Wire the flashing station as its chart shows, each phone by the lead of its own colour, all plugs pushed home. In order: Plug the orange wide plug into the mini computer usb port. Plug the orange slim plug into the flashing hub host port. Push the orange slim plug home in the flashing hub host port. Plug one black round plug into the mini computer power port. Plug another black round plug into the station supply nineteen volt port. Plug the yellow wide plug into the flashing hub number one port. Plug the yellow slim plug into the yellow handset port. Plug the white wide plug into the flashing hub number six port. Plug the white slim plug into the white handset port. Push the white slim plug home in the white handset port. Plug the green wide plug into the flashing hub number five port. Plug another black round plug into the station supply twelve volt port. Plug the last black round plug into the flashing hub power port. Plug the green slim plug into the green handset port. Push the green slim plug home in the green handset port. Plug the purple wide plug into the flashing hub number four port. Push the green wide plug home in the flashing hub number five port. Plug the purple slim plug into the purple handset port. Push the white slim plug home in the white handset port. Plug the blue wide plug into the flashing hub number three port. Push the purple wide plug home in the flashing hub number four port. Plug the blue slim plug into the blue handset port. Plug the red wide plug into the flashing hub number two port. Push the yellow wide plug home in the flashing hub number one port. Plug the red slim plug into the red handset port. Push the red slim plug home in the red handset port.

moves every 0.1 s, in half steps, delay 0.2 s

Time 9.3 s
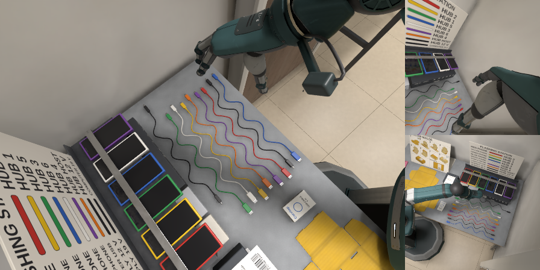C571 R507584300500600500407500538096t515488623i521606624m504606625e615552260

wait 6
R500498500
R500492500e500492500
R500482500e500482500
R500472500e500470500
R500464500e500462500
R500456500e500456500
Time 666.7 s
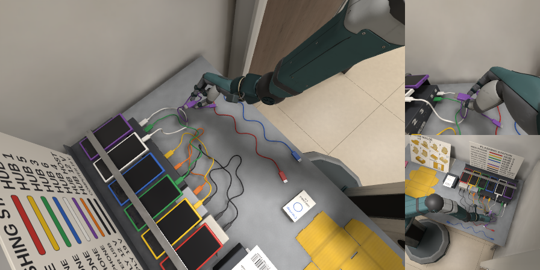C571 R485645321433568470459500591004t515532625i516558626m507545562e570533297

hold
B501500500
B510500500
B524500500
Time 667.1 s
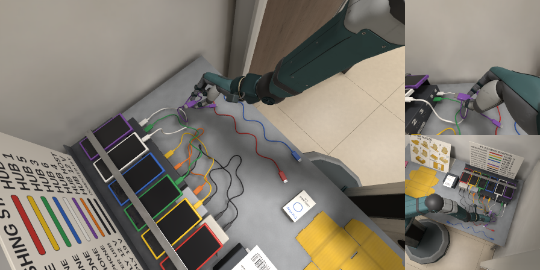C571 R485645321433568470459500591004t515532625i516558626m507545562e570533297

B536500500
B538500500
B529500500
hold
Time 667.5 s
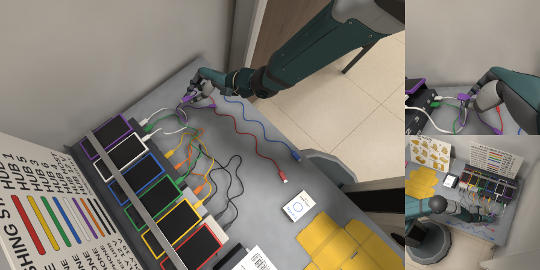C571 R480645327433568470459500591004t515532625i516558626m507545562e564533303

R504494495
hold
hold
hold
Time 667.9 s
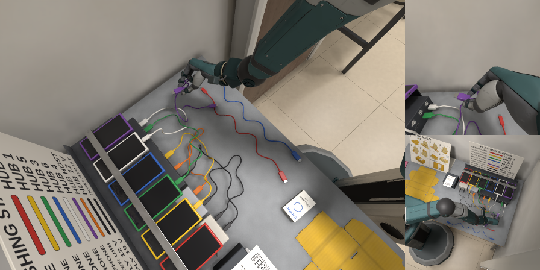C571 R475645333433568470459500591004t515532625i516558626m507545562e560533309

hold
hold
R468500488500494491500
R435504477498488480500
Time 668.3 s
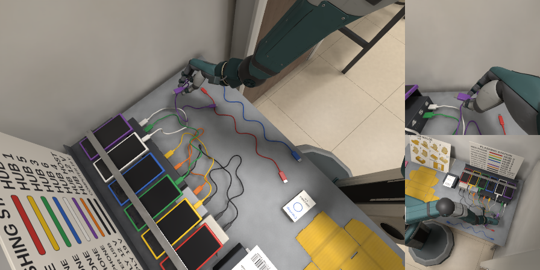C571 R475645333433568470459500591004t515532625i516558626m507545562e560533309

R426516470498488480500t501513496i502487496
R442530470499490487500t501515496i502485495
R461544471501492493500t501517495i503483494
R473550476500494496500t501519494i503481493
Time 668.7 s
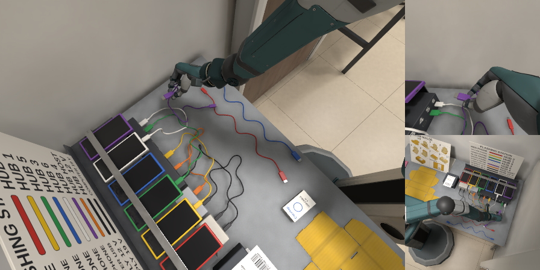C571 R465647329442574466454505589004t515532625i516558626m507545562e558536306

R480552472499494498500t502520493i504479492
R485548469500494500500t502519494i503481493
R490542465501494502500t502517495i503483494
R492534461501494502500t501512497i499488496
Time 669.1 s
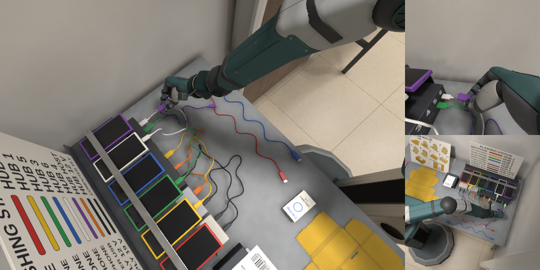C571 R459657323447576463450507586004t515532625i516557626m507545562e554546303

R493532458500494500500
R491530459500494500500
R489528467500494500500
R485520476
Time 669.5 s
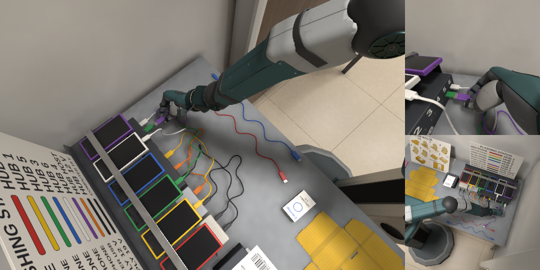C571 R457664315448576460446507584004t514532625i516558627m507545562e552554300

R484518484500498500500
R485516485500498500500
R490512490
hold
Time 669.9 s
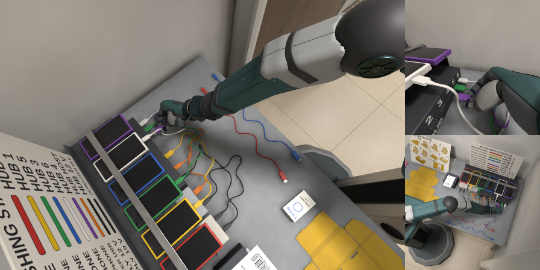C571 R454669309450576459443507582004t514532625i516558627m507545562e551559297

hold
R501498502501500502500
hold
R500500500
